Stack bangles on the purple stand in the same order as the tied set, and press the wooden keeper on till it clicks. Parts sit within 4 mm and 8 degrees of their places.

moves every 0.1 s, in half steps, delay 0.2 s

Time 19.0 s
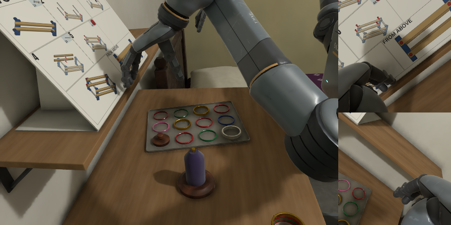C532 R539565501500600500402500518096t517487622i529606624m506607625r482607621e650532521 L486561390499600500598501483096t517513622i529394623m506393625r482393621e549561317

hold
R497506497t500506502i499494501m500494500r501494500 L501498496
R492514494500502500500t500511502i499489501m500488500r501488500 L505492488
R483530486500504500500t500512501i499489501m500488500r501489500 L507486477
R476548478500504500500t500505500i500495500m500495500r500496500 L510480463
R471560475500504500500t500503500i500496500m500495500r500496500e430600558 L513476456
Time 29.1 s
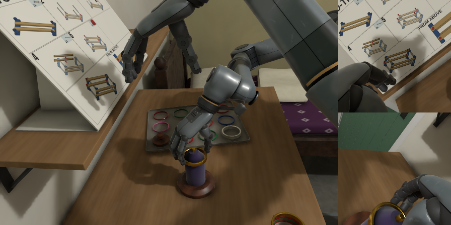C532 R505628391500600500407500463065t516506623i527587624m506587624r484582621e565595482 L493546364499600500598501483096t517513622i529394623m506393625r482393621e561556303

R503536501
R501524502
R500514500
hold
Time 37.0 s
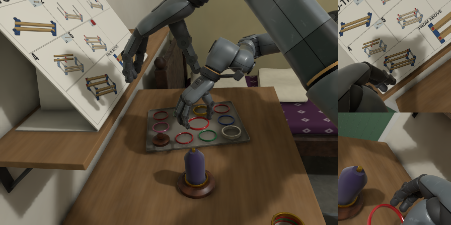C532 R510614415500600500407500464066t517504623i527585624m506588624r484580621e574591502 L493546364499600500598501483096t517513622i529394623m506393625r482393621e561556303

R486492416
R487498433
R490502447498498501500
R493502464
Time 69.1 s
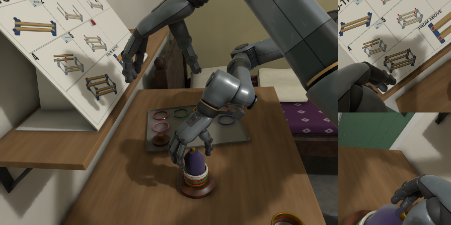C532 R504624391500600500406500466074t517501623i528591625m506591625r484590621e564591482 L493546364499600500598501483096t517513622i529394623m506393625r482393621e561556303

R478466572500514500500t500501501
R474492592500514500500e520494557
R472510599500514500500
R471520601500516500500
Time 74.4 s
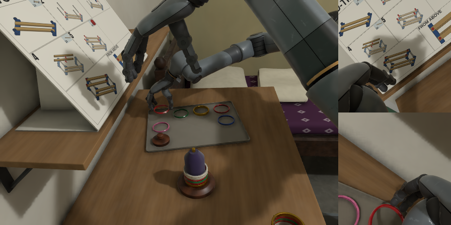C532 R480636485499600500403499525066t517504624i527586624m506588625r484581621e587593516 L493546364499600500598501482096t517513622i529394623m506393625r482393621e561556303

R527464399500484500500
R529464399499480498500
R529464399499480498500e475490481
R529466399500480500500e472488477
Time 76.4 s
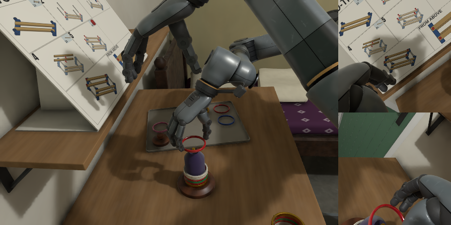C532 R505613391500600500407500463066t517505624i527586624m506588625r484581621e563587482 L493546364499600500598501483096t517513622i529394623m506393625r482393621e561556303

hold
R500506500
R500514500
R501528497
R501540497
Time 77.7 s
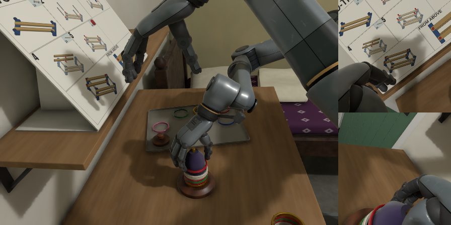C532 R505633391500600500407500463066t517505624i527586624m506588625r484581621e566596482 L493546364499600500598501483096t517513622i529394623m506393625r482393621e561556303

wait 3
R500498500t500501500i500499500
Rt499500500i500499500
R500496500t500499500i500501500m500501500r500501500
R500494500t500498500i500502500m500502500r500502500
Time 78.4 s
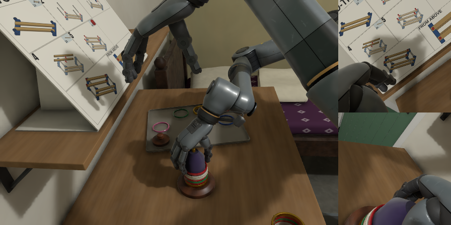C532 R505634391500600500407500463066t517504624i527586624m506588625r484581621e566596482 L493546364499600500598501483096t517513622i529394623m506393625r482393621e561556303

R500484500t501497500i500503500m500503500r500503500
R500468500t500496500i501506500m500505500r499507500
R500444500t500498500i501506500r499511500
R501424504t500499500
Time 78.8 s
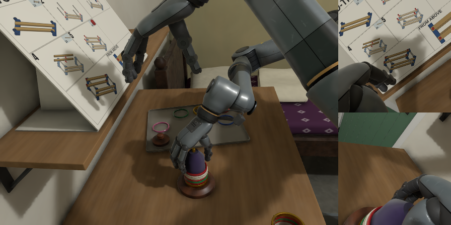C532 R505631391500600500407500463071t517502624i527588625m506590625r484583621e566595482 L493546364499600500598501483096t517513622i529394623m506393625r482393621e561556303

R500420519e490458514
R497430539e499466530
R494456569e514484552
R493486597
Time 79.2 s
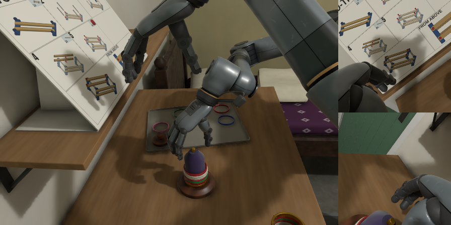C532 R504616394500600500407500463077t516500624i528593625m506593625r483593621e564588485 L493546363499600500598501483096t517513622i529394623m506393625r482393621e561556303

R492508607
R492520607
R493528605
R492534603
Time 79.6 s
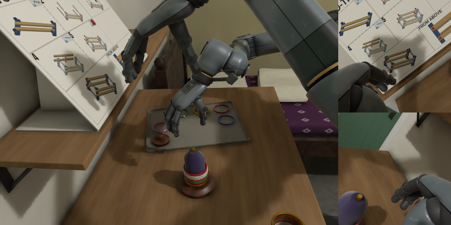C532 R503613414500600499407500463077t516500624i528593625m506593625r483593621e573589502 L493546364499600500598501482096t517513622i529394623m506393625r482393621e561556303

R492536603
R492536603e558498557
R492538603
R492538603
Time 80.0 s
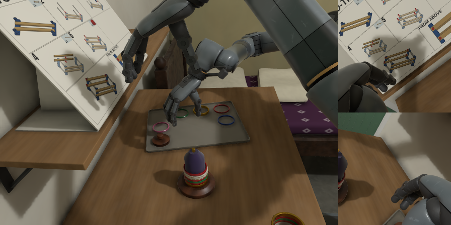C532 R502621437500600500407500462077t516500624i528593625m506593625r483593621e585591515 L493546364499600500598501482096t517513622i529394623m506393625r482393621e561556303

R494538602500498500500
R492538603
R492538603
R492536603
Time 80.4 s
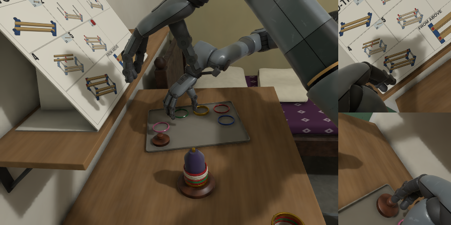C532 R501629460500600499408500461077t516500624i528593625m506593625r483593621e597590524 L493546364499600500598501483096t517513622i529394623m506393625r482393621e561556303

R493536597
R494536588
R496534573
R496528556e511492507
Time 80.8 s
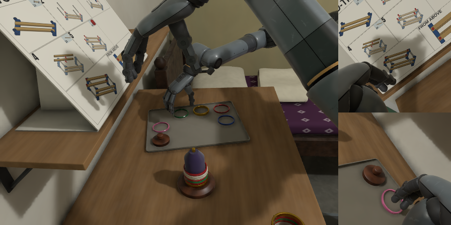C532 R500637482500600499408500461077t516500624i528593625m506593625r483593621e605589528 L493546364499600500598501483096t517513622i529394623m506393625r482393621e561556303

R498522534
R498514520
R500508506
R500502500
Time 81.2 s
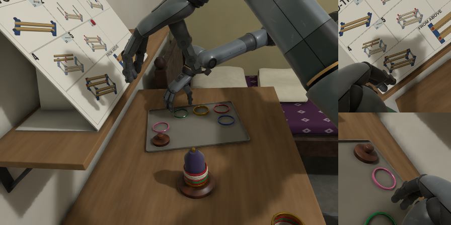C532 R499643492500600499408500461077t516500624i528593625m506593625r483593621e607588529 L493546364499600500598501483096t517513622i529394623m506393625r482393621e561556303

hold
hold
R498508501
R496516501
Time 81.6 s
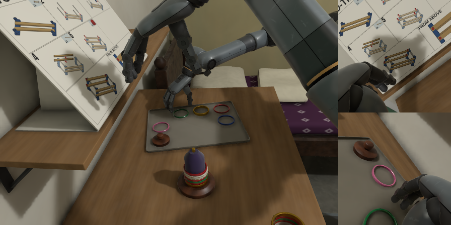C532 R499643493500600499408500461077t516500624i528593625m506593625r483593621e607588528 L493546364499600500598501483096t517513622i529394623m506393625r482393621e561556303

R498522501
R501524502
R500524500
R500520500501500502500
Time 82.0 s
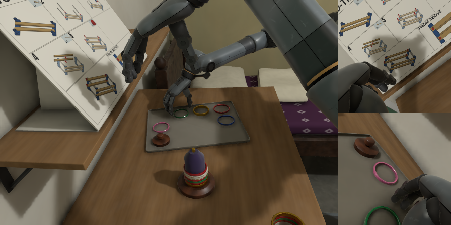C532 R499648493500600500408500461077t516500624i528593625m506593625r483593621e606590528 L493546364499600500598501483096t517513622i529394623m506393625r482393621e561556303

R502514499
R503510501
hold
hold
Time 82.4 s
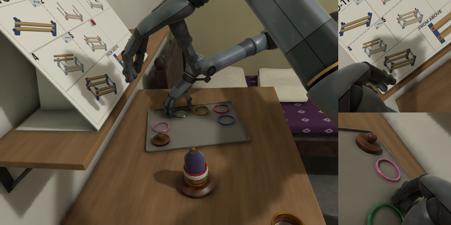C532 R498650493499600500408499461077t516500624i528593625m506593625r483593621e606592527 L494546363499600500598501483096t517513622i529394623m506393625r482393621e561556303

R503510501499500498500t501502500i500496500m500497500r500497500
R503512501t500507500i499494500m500495500r500495500
Rt500510500i499494500r500495500
Rt500506500i499494500m500495500r500495500
Rt501506500m500495500r500495500
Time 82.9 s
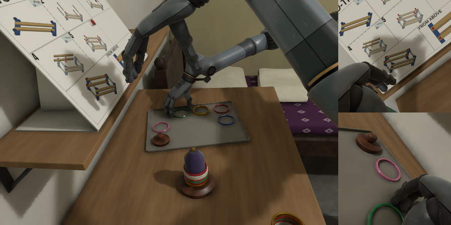C532 R499650493499600500408499461072t516501623i527588624m506591624r484589621e606592527 L494546363499600500598501483096t517513622i529394623m506393625r482393621e561556303

Rt501506500i500497500m500495500
R501510502m500495500
Rt501502500i500499500m500495500
Rt501504500i500498500m500500501r500496500
Rm500502501
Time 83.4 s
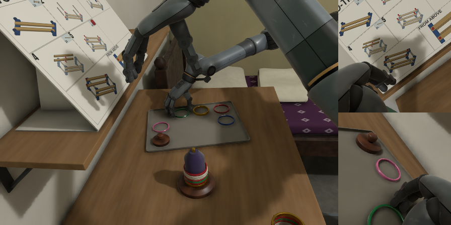C532 R499650493499600500408499461067t516503623i527585624m506587624r484584621e606592527 L494546363499600500598501483096t517513622i529394623m506393625r482393621e561556303

R503504501t500505501m500502501
R503496501i500497500r500498500
R500484500
R499466496m500499500
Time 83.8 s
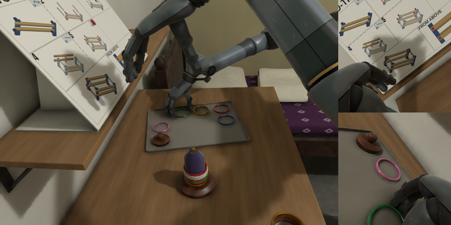C532 R499650493500600500408499461066t516504624i527585624m506588625r484580621e606591528 L494546364499600500598501483096t517513622i529394623m506393625r482393621e561556303

R502448485
R502436468
R504440438
R506452412
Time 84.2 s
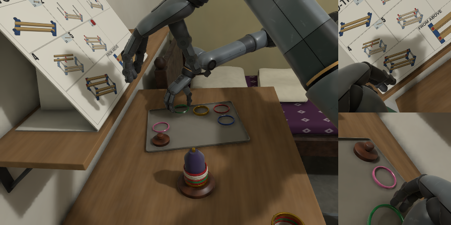C532 R499640490500600500408499461066t516504624i527585624m506587625r484580621e606588528 L494546364499600500598501483096t517513622i529394623m506393625r482393621e561556303

R508460399
R509464396
R508464399
R508464399e454502473
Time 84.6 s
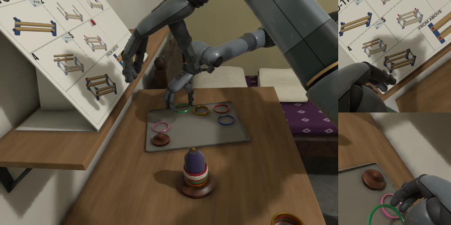C532 R500630469500600500408500462066t516504624i527585624m506587625r484580621e600589525 L493546364499600500598501483096t517513622i529394623m506393625r482393621e561556303

R508466399e450500467
R508464397e446502460
R508464397
R508466399
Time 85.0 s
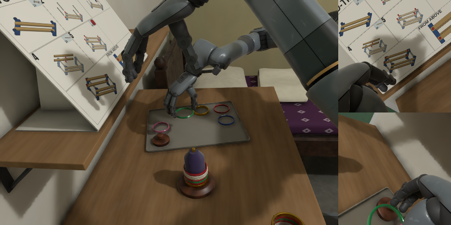C532 R501624449500600500408500462066t516504624i527585624m506587625r484580621e592589520 L493546364499600500598501483096t517513622i529394623m506393625r482393621e561556303

R508466399
R509468396500500500500
R509474395
R507480395
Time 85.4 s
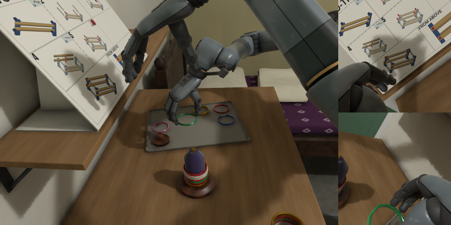C532 R503615424500600500408500462066t516504624i527585624m506587625r484580621e576589506 L493546364499600500598501483096t517513622i529394623m506393625r482393621e561556303

R508488399e458490432
R509494407e465490434
R508498424500502500500e473492441
R506502439
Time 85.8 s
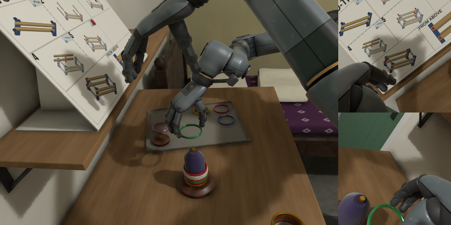C532 R504612402500600500408500462066t516504624i527585624m506587625r484580621e566587490 L493546364499600500598501483096t517513622i529394623m506393625r482393621e561556303

R504502459
R503502476
hold
R499500498
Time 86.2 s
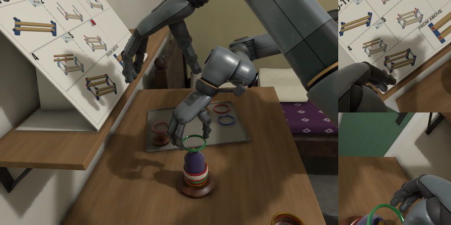C532 R505613392500600500407500463066t516504624i527585624m506587625r484580621e563587482 L493546364499600500598501483096t517513622i529394623m506393625r482393621e561556303

hold
hold
R500508500
R498518501
R497536499
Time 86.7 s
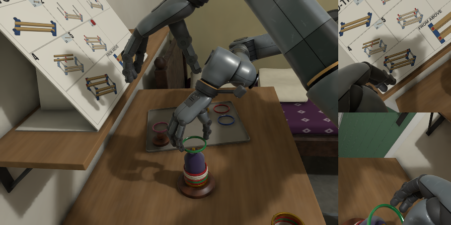C532 R505613391500600500407500463066t516504624i527585624m506587625r484580621e563587482 L493546364499600500598501483096t517513622i529394623m506393625r482393621e561556303

R499550498
R500556500
R500554500
R502546499
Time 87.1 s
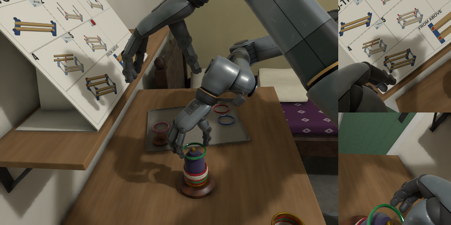C532 R504620391500600500407500463066t516504624i527585624m506587625r484580621e564590482 L493546364499600500598501483096t517513622i529394623m506393625r482393621e561556303

R502536499
R500524500
R500514500
hold
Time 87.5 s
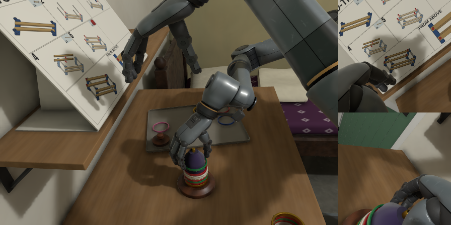C532 R504631391500600500407500463066t516504624i527585624m506587625r484580621e566595482 L493546364499600500598501483096t517513622i529394623m506393625r482393621e561556303

hold
hold
R500498500t501502500i500499500
R500496500t500501500i500499500
Rt500499500i500501500m500501500r500501500
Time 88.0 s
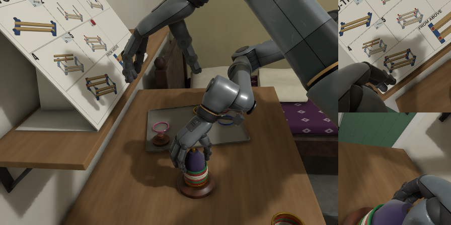C532 R504632391500600500407500463066t516504624i527585624m506587625r484580621e566596482 L493546364499600500598501483096t517513622i529394623m506393625r482393621e561556303

R501494502t500498500i500502500m500502500r500502500
R501484502t500497500i500503500m500503500r500503500e495486504
R500470500i500503500m500504500r500504500
R500448500500502500500t501500500i500504500r499509500
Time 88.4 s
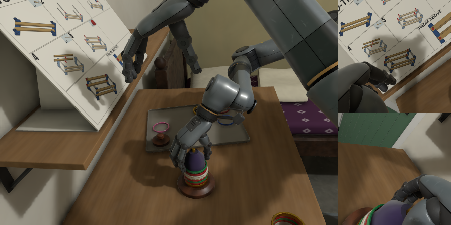C532 R504631391500600500407500463068t516503624i527586624m506588625r484580621e566595482 L493546364499600500598501483096t517513622i529394623m506393625r482393621e561556303

R501430504r499509500
R508426518500504500500
R514436538500508500500
R523460566500508500500
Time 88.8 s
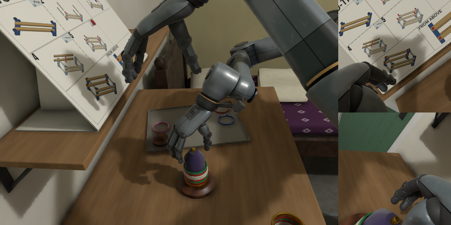C532 R504619392500600500407500464073t517502624i528591625m506591625r484590621e564589484 L493546364499600500598501483096t517513622i529394623m506393625r482393621e561556303

R532488589500508500500e532502576
R535508598500508500500
R535518598500506500500
R536526596501506497500
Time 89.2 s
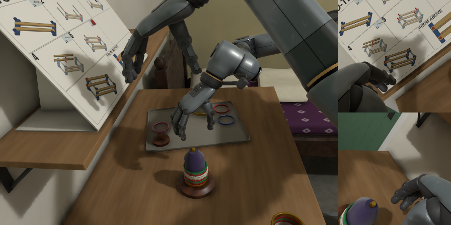C532 R509612405499600500405499469073t517502624i528591624m506592625r483591621e568589494 L493547363499600500598501483096t517513622i529394623m506393625r482393621e561556303

R536530596501508497500
R534532596500508500500
R534534596500508500500e583494570
R534534594501508497500e585486565
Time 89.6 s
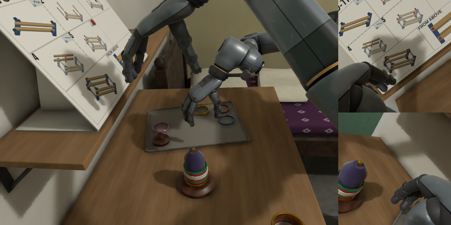C532 R518618428499600500403499475073t517502624i528591624m506592625r483591621e586593515 L493546364499600500598501482096t517513622i529394623m506393625r482393621e561556303

R536534594501506497500
R535534592500506500500
R533534592500508500500
R534534594500508500500
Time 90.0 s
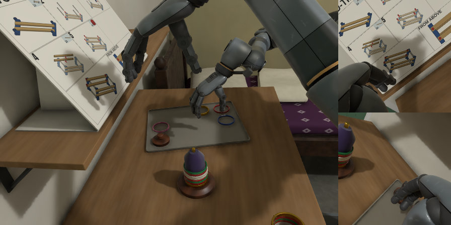C532 R526625449499600500402499480073t517502624i528591624m506592625r483591621e607589529 L493546364499600500598501483096t517513622i529394623m506393625r482393621e561556303

R534534594500508500500
R534534594501508497500
R535532592501508497500e576410510
R531532587500508500500
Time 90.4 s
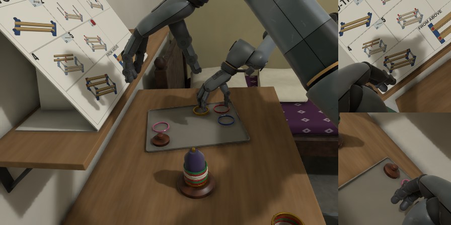C532 R534633470499600500401499486073t517502624i528591624m506592625r483591621e629577535 L493546364499600500598501483096t517513622i529394623m506393625r482393621e561556303

R529532579500508500500
R525530566500508500500
R519526548500508500500
R510520532
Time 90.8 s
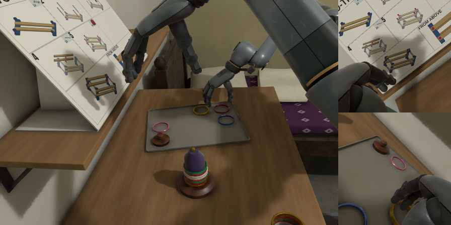C532 R541639488499600500400499492073t517502624i528591624m506592625r483591621e640559534 L494546364499600500598501483096t517513622i529394623m506393625r482393621e561556303

R505514517500504500500
R502508508
hold
hold
